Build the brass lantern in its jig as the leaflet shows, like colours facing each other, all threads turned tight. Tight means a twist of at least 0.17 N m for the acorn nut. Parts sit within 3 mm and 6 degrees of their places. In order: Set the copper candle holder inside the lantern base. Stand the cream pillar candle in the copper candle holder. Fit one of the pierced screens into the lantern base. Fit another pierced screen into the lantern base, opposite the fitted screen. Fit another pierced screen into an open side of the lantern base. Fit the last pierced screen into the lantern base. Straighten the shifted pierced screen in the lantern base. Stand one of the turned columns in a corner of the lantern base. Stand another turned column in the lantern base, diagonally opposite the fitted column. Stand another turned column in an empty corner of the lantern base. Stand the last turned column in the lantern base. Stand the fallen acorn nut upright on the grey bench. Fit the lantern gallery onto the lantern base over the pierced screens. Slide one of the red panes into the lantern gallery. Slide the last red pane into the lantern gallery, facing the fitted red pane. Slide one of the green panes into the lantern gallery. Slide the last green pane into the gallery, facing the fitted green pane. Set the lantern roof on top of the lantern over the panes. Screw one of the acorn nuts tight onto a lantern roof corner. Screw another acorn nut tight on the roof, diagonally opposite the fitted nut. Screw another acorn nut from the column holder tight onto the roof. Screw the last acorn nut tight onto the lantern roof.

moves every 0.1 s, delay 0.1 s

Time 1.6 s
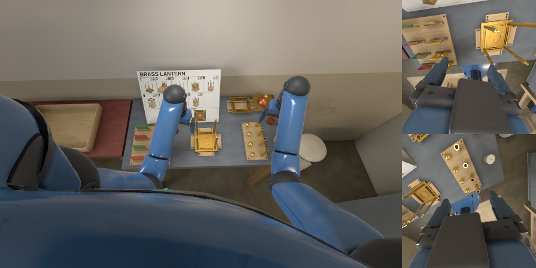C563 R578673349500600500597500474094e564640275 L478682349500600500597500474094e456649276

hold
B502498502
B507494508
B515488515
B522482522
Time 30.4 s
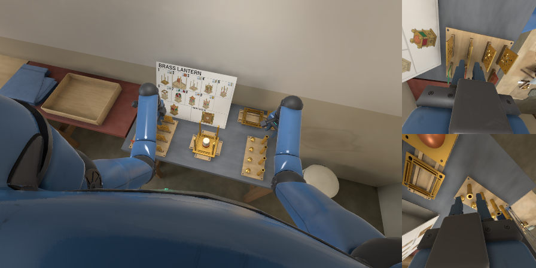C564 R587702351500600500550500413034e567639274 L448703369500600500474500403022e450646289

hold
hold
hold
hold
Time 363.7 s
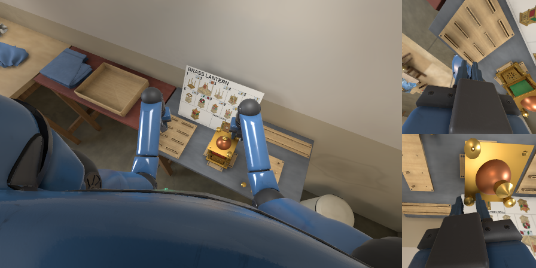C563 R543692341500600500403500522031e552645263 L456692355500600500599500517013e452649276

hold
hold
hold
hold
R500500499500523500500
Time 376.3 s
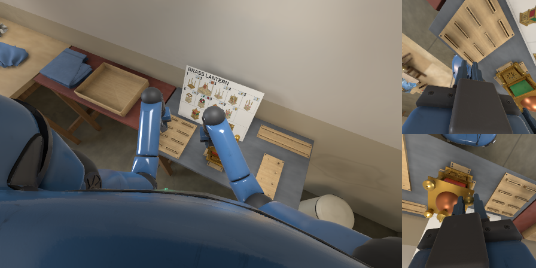C563 R511688331501600500400501494024e543646259 L456692355500600500599500517013e452649276

hold
hold
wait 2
R500501500
R500503500499500501500
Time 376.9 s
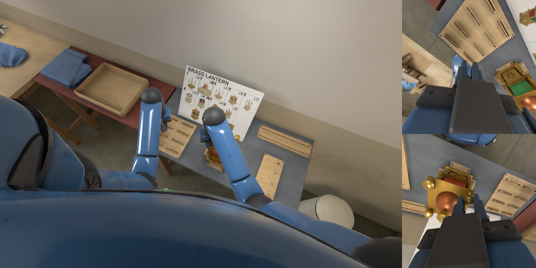C563 R512688331501600500400501493024e543646259 L456692355500600500599500517013e452649276

R500504500
R500505500
R500505500
R500504500
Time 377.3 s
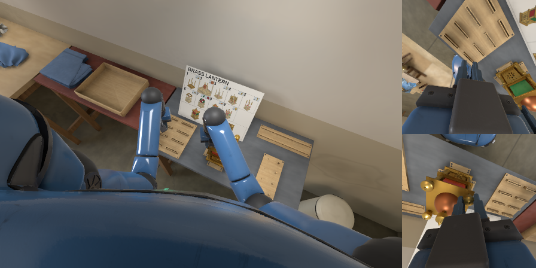C563 R511690331500600500400500493024e543646259 L456692355500600500599500517013e452649276

R500503500
hold
R500500500
hold
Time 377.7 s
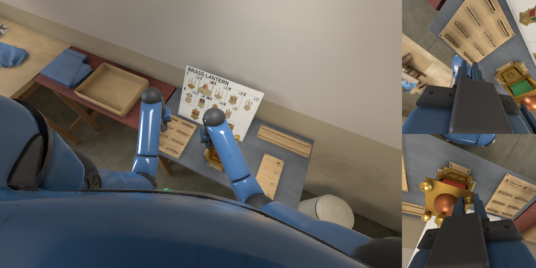C563 R511691331500600500400500493024e544646260 L456692355500600500599500517013e452649277

hold
hold
hold
hold
R500500500500523500506
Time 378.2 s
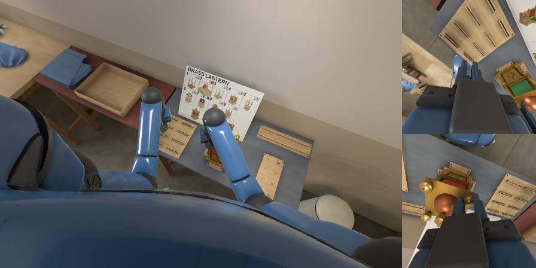C563 R511691331500600500400500493024e544646259 L456692355500600500599500517013e452649277

R500500500500547500500
R500500500500554500500
R500500500500554500500
R500500500500554500500
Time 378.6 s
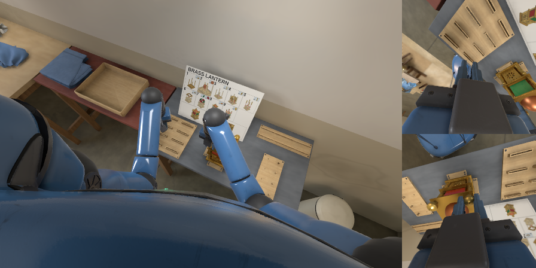C563 R511691331500600500417500556024e544646259 L456692355500600500599500517013e452649276

R500500500500554500500
R500500500500554500500
R500500500500554500500
R500500500499555500500
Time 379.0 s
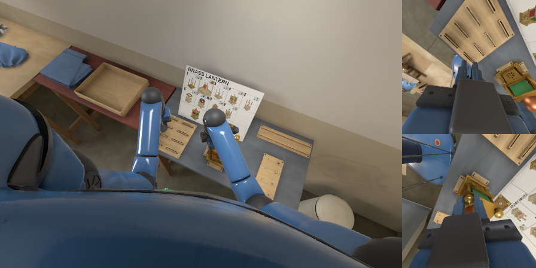C563 R512691331500600500486500599024e544646259 L456692355500600500599500517013e452649276

R500500500499555500500
R500500500500554500500
R500500500500554500500
R500500500500554500500
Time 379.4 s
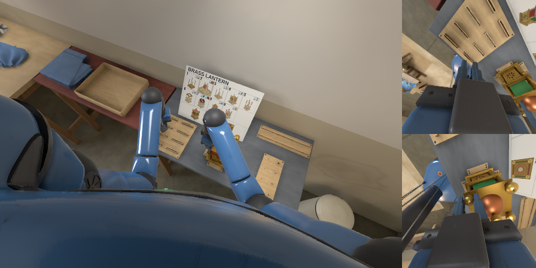C563 R512691331500600500564500577024e544646259 L456692355500600500599500517013e452649276

R500500500500554500500
R500500500500554500500
R500500500499554500500
R500500500499555500500
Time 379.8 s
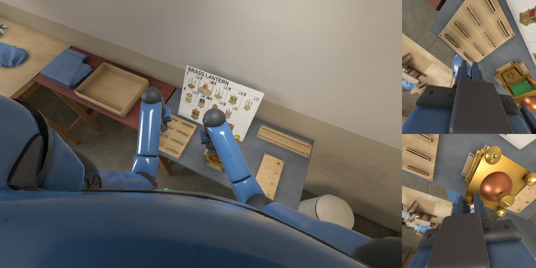C563 R512691331500600500600500504024e544646259 L456692355500600500599500517013e452649276

R500500500500555500500
R500500500500554500500
R500500500500554500500
R500500500500554499500
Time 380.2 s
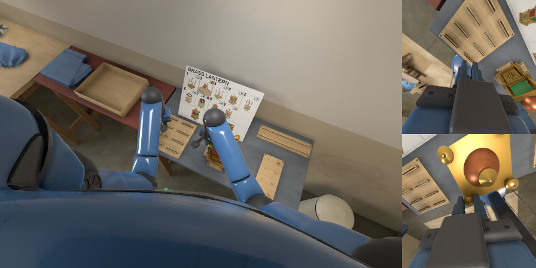C563 R511691331499600500570500429024e544646259 L456692355500600500599500517013e452649276

R500500500500554499500
R500500500500555500500
R500500500500555500500
R500500500500554500500
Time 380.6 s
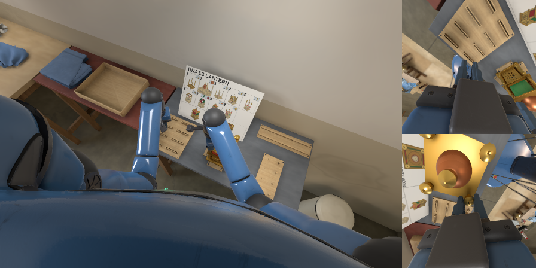C563 R511691331500600500493500400024e544646259 L456692355500600500599500517013e452649276

R500500500500551500510
R500500500500540500507
R500500500500522500500
R500500500500490500500
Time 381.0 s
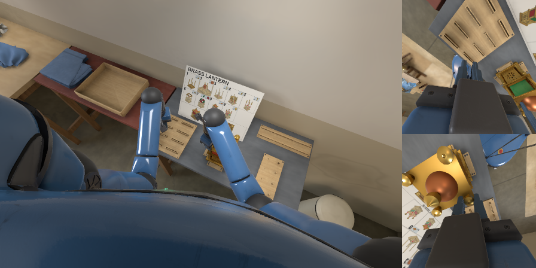C563 R511691331500600500433500426024e544646259 L456692355500600500599500517013e452649276

R500500500500460500500
R500500500500448500500
R500500500500446500500
R500500500500445500500
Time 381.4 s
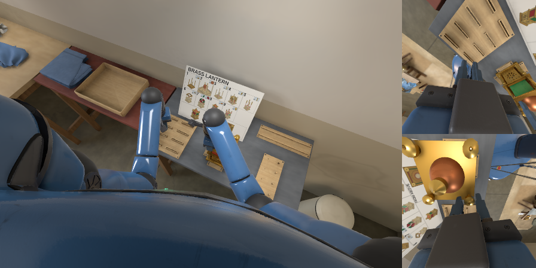C563 R511691331500600500485500401031e544646259 L456692355500600500599500517013e452649276

R500500500500445500500
R500500500500446500500
R500499500500446500500
R500499499500445500500
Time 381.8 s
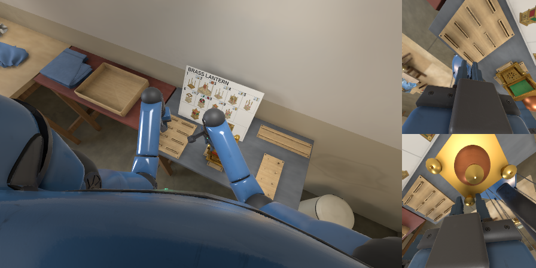C563 R511691331500600500563500423031e544646259 L456692355500600500599500517013e452649276

R500500499500446500500
R500500500500446500500
R500500500500445500500
R500500500500446500500
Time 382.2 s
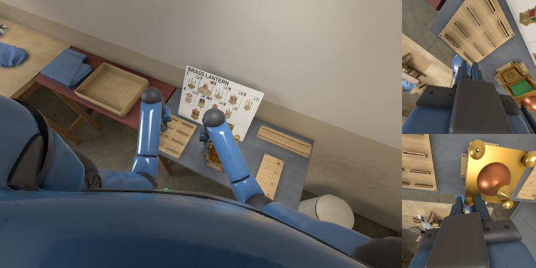C563 R511691331500600500600500495031e544646259 L456692355500600500599500517013e452649276

R500500500500446500500
R500500500500446500500
R500499500500446500500
R500499500500445500500
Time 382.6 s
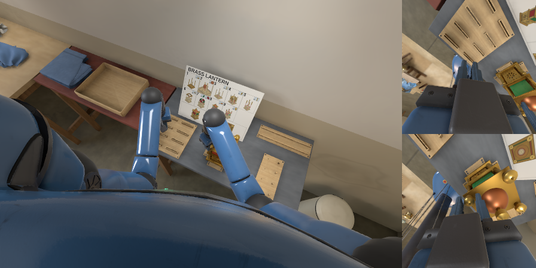C563 R511691331500600500571500571031e544646259 L456692355500600500599500517013e452649276

R500500500500445500500
R500500499500446500500
R500500500500446500500
R500500500500446500500
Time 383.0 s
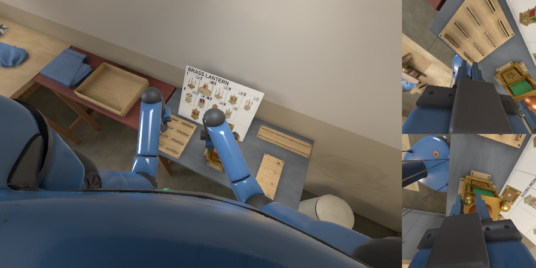C563 R511691331500600500494500600031e544646259 L456692355500600500599500517013e452649276

R500499500500446500500
R500499500500446500500
R500500500500446500500
R500500499500445500500
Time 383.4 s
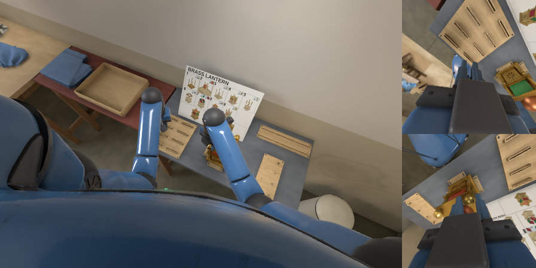C563 R511691331500600499422500563031e543646259 L456692355500600500599500517013e452649276

R500500499500448501489
R500500500500460501500
R500500500501474500500
R500499500501487500500
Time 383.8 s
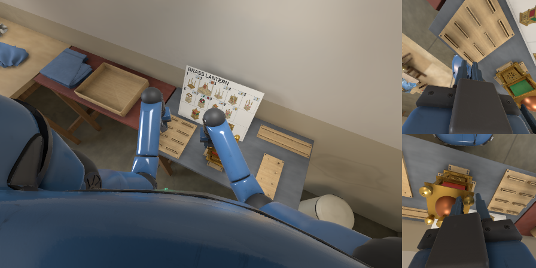C563 R511691331500600500400500496031e544646259 L456692355500600500599500517013e452649276

hold
hold
hold
R500499500500500500495
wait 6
R500498500500524500500
R500498500500547500500
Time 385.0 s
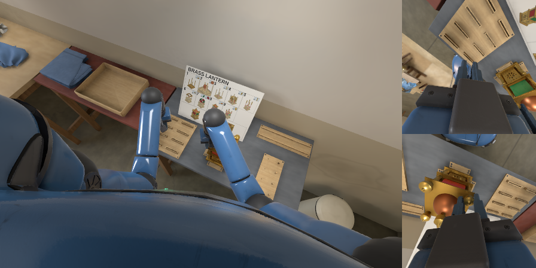C563 R511691331500600500400500492024e544646259 L456692355500600500599500517013e452649276

R500498500500553500500
R500499500500554500500
R500499500500554500500
R500499500500554500500
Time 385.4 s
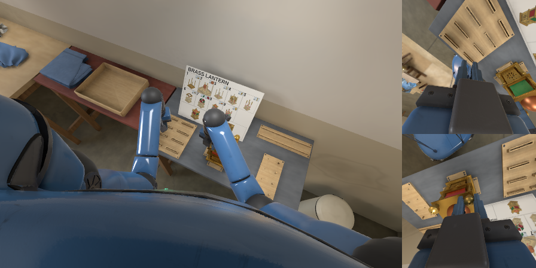C563 R511691331500600500423500564024e544646259 L456692355500600500599500517013e452649276

R499499500500555500500
R499499500499555500500
R499499500499554500500
R500499500500554500500
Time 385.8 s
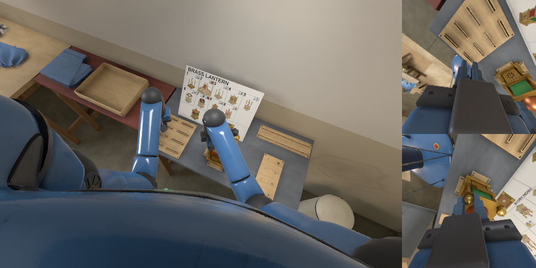C563 R511691331500600500496500600024e543646259 L456692355500600500599500517013e452649276

R500499500500554500500
R500499500500554500500
R499499500500554500500
R499499500500554500500
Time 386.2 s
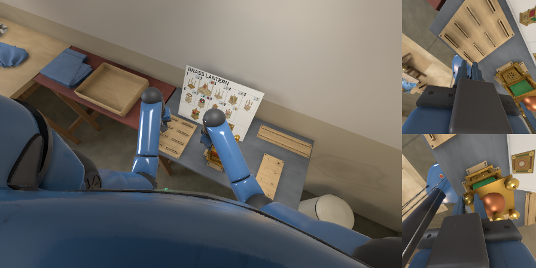C563 R512691331500600500571500570024e544646259 L456692355500600500599500517013e452649276

R500499501500555500500
R500499501500555500500
R500499501500554500500
R500499501500554500500
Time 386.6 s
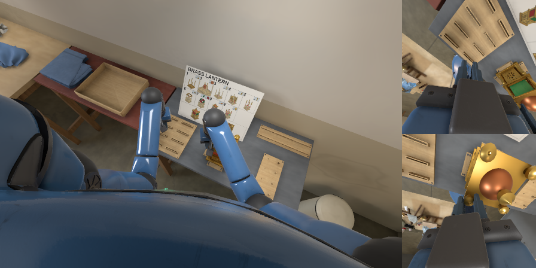C563 R511691331500600500600500494024e544646259 L456692355500600500599500517013e452649277

R500499500500555500500
R500499500500555500500
R500499500500554500500
R500499500500554499500
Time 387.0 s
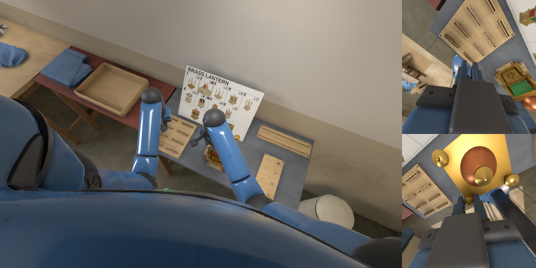C563 R511691331499600500562500422024e544646259 L456692355500600500599500517013e452649276

R500499500500554499500
R500499500500555500500
R500499500500555500500
R500499500500552500510
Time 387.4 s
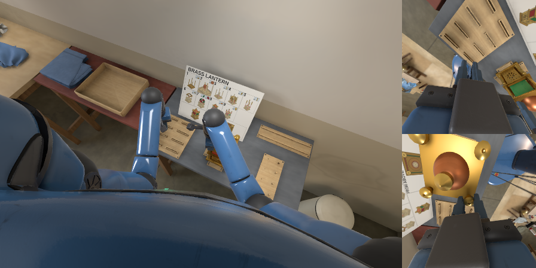C563 R511691331500600500484500401024e544646259 L456692355500600500599500517013e452649276

R500499500500540500507
R500499500500522500500
R500499500500489500500
R500500500500460500500
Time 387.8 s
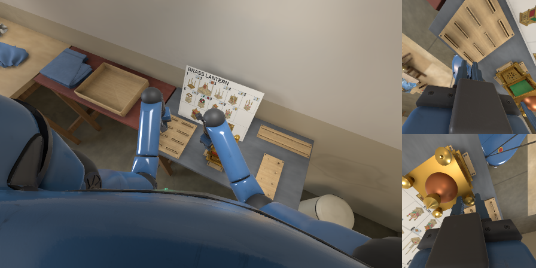C563 R511691331500600500431500427034e544646259 L456692355500600500599500517013e452649276

R500500500500448500500
R500500499500445500500
R500500499500446500500
R500500500500446500500
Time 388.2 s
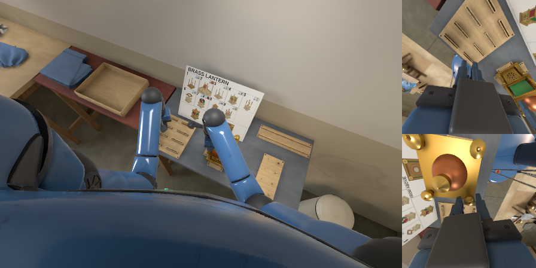C563 R511691331500600500506500400031e544646259 L456692355500600500599500517013e452649276

R500499500500446500500
R500499500500446500500
R500500500500446500500
R500500500500445500500
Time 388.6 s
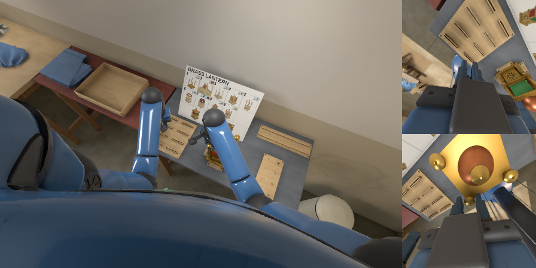C563 R511691331500600500571500430031e544646259 L456692355500600500599500517013e452649276

R500500499500445500500
R500500499500446500500
R500500500500446500500
R500499500500446500500
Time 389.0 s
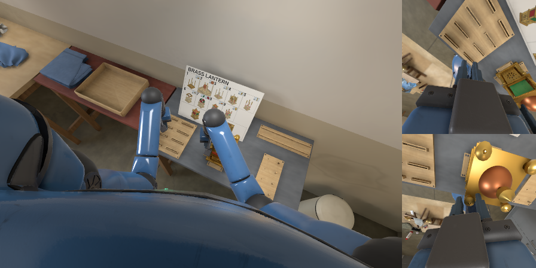C563 R511691331500600500600500506031e544646259 L456692355500600500599500517013e452649276

R500499500500446500500
R500500500500446500500
R500500500500445500500
R500500500500445500500
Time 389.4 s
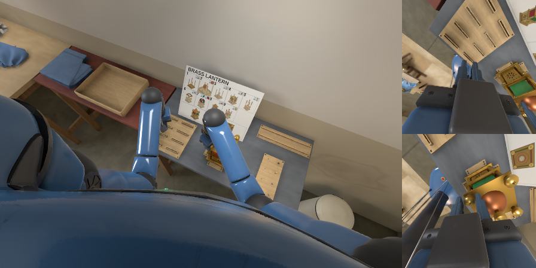C563 R511691331500600500562500578031e544646259 L456692355500600500599500517013e452649276

R500500500500446500500
R500499500500446500500
R500499500500446500500
R500500500500446500500
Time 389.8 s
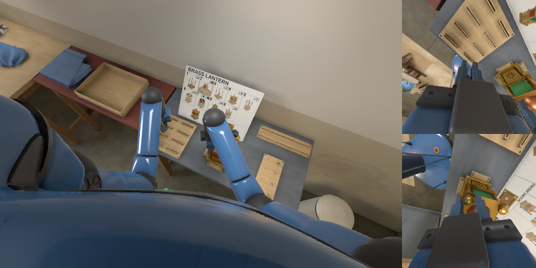C563 R511691331500600499484500599031e544646259 L456692355500600500599500517013e452649276

R500500499500446500500
R500500500501445500500
R500500500501446501500
R500499499500448500489
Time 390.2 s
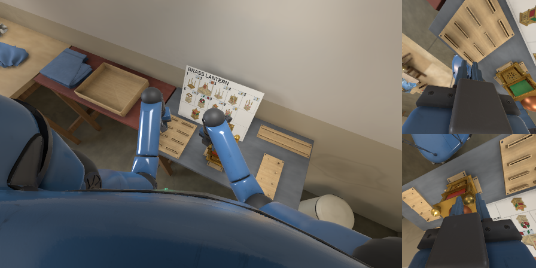C563 R511691331500600500416500554031e544646259 L456692355500600500599500517013e452649276

R500499499500460500500
R500500500500474500500
R500500500500487500500
hold
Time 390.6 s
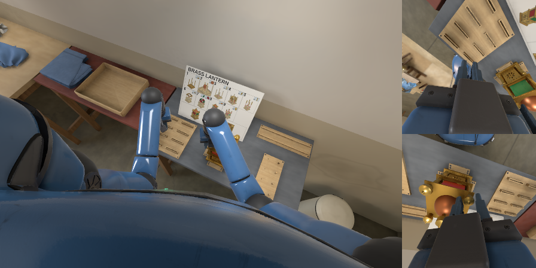C563 R511691331500600500400500495031e544646259 L456692355500600500599500517013e452649276

hold
hold
R500500500500500500495
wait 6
R500501500500524500500
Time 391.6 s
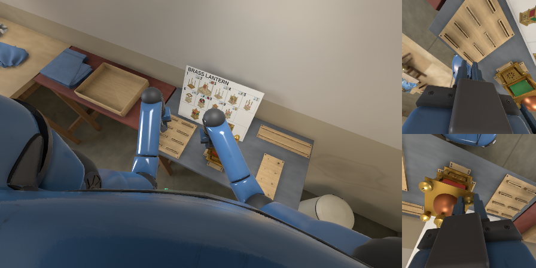C563 R511691331500600500400500492024e544646259 L456692355500600500599500517013e452649276

R500501500500547500500
R500501500500554500500
R500501500500554500500
R500501500500554500500
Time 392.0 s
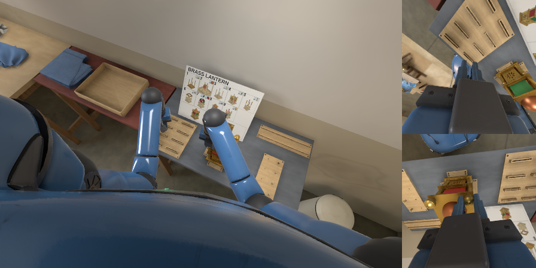C563 R511691331500600500411500546024e544646259 L456692355500600500599500517013e452649277

R500501500500555500500
R500501500500555500500
R500501500500554500500
R500501500500554500500
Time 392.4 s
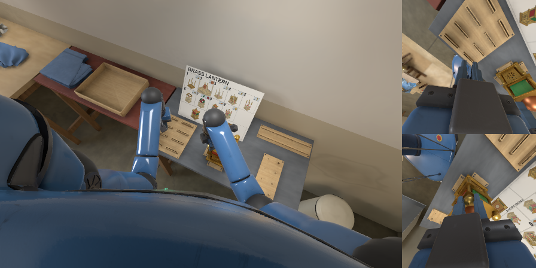C563 R511691331500600500475500597024e544646259 L456692355500600500599500517013e452649277

R500501500500555500500
R500501500500555500500
R500501500499554500500
R500501500499554500500
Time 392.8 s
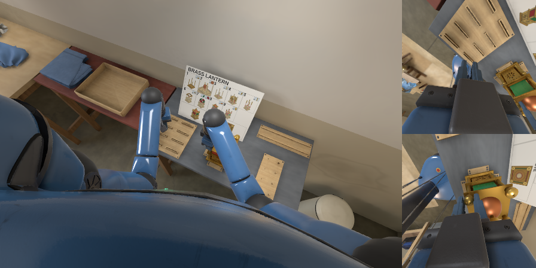C563 R511691331500600500555500583024e544646259 L456692355500600500599500517013e452649277

R500501500500555500500
R500501500500555500500
R500501500500554500500
R500501500500554500500
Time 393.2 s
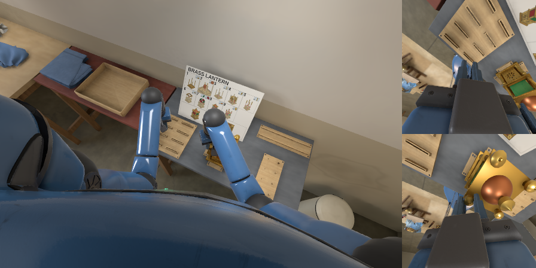C563 R511691331500600500599500515024e544646259 L456692355500600500599500517013e452649277

R500501500500554500500
R500501500500555500500
R500501500500555500500
R500501500500554500500
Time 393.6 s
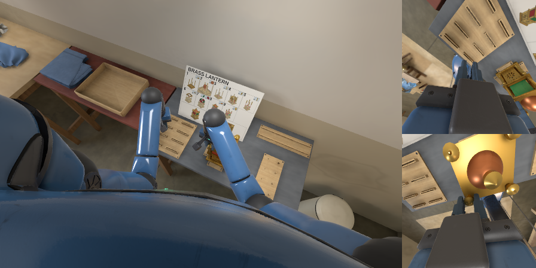C563 R511691331500600500577500437024e544646259 L456692355500600500599500517013e452649277

R500501500500554500500
R500501500499554500500
R500501500499554500500
R500501500500555500500
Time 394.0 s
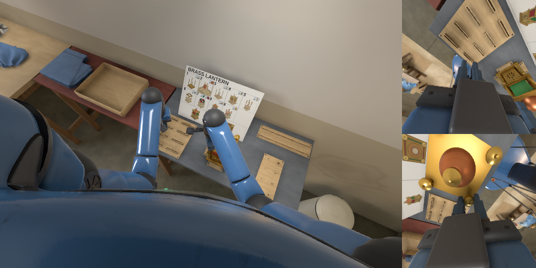C563 R511691331500600500505500400024e544646259 L456692355500600500599500517013e452649277

R500501500500553500510
R500501500500540500507
R500501500500522499500
R500501500500490500500
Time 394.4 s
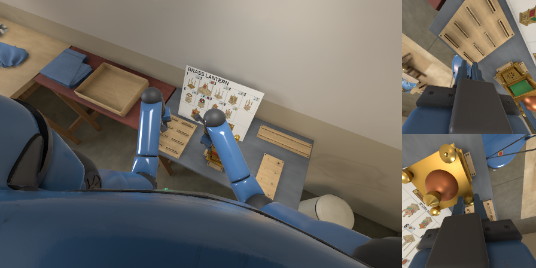C563 R511691331499600500436499423024e544646259 L456692355500600500599500517013e452649277

R500500500500460500500
R500500500500448500500
R500499500500446500500
R500499500500446500500
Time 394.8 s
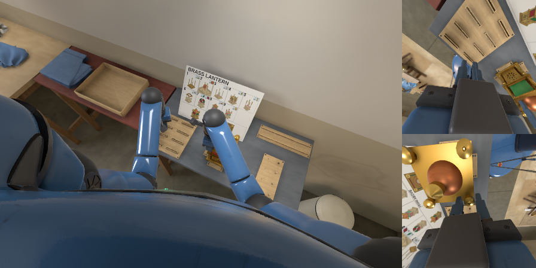C563 R511692331500600500475500403031e544646259 L456692355500600500599500517013e452649276

R500500500500445500500
R500500500500445500500
R500500500500446500500
R500500499500446501500
